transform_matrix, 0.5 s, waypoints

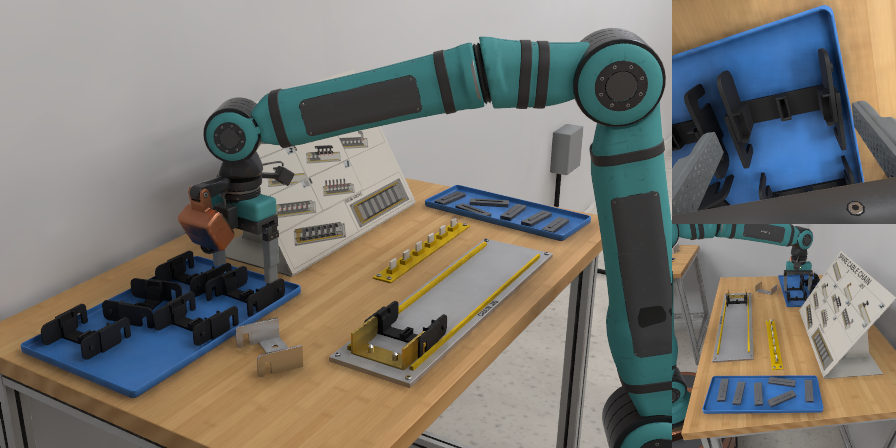R 555 434 914, 0 0 -100, -98 -18 0, 101. Camera -521 1189 1504, 70 -61 -37, -67 -75 -2
matrix: 0.180 -0.984 0.000 0.555 -0.984 -0.180 -0.002 0.434 0.002 0.000 -1.000 0.914; gripper: 0.101

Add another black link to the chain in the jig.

matrix: 0.180 -0.984 0.000 0.556 -0.984 -0.180 -0.002 0.435 0.002 0.001 -1.000 0.883
